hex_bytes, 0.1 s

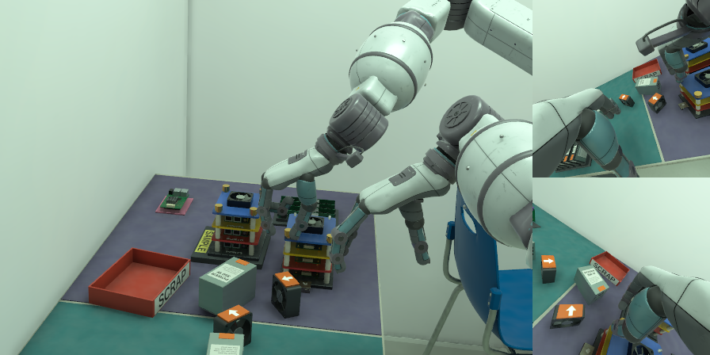R 62 573 1216, -4 100 0, -99 -4 12, 13, tips 23 34 153, 23 79 155, 9 54 93. L 215 516 1006, 0 100 0, 99 0 15, 119, tips 22 14 152, 30 -130 154, 6 -130 154. Camera 695, 2 36 93, 100 -5 0

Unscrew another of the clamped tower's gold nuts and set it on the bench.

77E81D8038008007FFE678008008008008008008008008007FE7FF8008008007FF000800800800800800800800800800
